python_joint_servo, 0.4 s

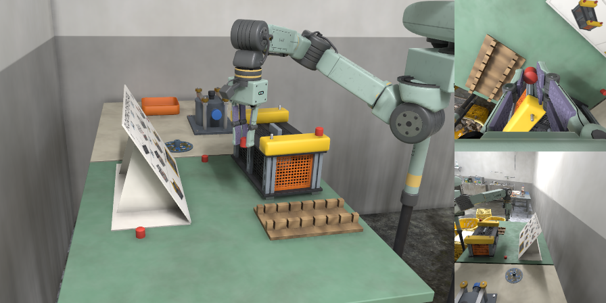R joints 52 113 -76 100 -65 98 15, 694 24 206, 0 0 -100, 61 -79 0, 20. Torso joints 598. Base. Camera 898 1010 549, -15 -92 -35, -99 15 2
arm.servo_j([0.912, 1.972, -1.330, 1.752, -1.133, 1.716, 0.268])
arm.gripper.move(0.020)
torso.move(0.598)
base.move(0.000, 0.000, 0.000)

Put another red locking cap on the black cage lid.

arm.servo_j([1.098, 1.992, -1.167, 1.844, -1.041, 1.813, 0.244])
arm.gripper.move(0.001)
